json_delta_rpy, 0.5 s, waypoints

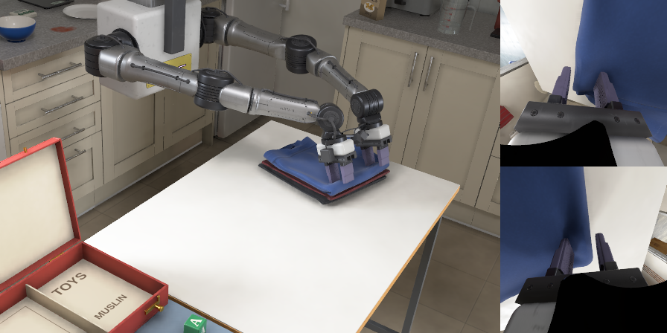R 768 -19 71, 41 -6 -91, 90 -12 41, 38. L 791 147 69, 41 -6 -91, -90 13 -41, 41. Base. Camera 1458 -1446 969, -50 71 -50, 79 61 8

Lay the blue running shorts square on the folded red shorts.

{"right": {"position": {"x": 17.4, "y": -2.9, "z": 11.1}, "rotation": {"roll": -0.8, "pitch": -5.1, "yaw": 0.1}, "grip": 0.44}, "left": {"position": {"x": 17.0, "y": -2.8, "z": 11.5}, "rotation": {"roll": -0.8, "pitch": -5.2, "yaw": 0.0}}, "base": {"forward": 0.0, "left": -0.1, "turn_left": 0.0}}
